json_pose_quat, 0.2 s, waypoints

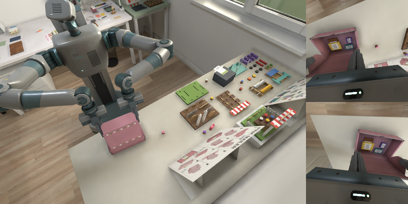R 659 -93 146, 29 -2 -96, 5 100 -1, 2. L 673 103 145, 29 -2 -96, 10 100 1, 2. Base. Camera 1155 0 941, -55 25 -80, 48 88 -6
{"right": {"position": [0.659, -0.093, 0.146], "rotation": [0.147, 0.026, 0.989, -0.008], "gripper": 0.002}, "left": {"position": [0.673, 0.103, 0.145], "rotation": [0.149, 0.048, 0.988, -0.004], "gripper": 0.002}, "base": [0.000, 0.000, 0.000]}

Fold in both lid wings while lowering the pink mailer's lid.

{"right": {"position": [0.650, -0.088, 0.135], "rotation": [0.209, 0.078, 0.975, -0.003], "gripper": 0.000}, "left": {"position": [0.664, 0.099, 0.134], "rotation": [0.206, -0.005, 0.978, -0.015], "gripper": 0.000}}
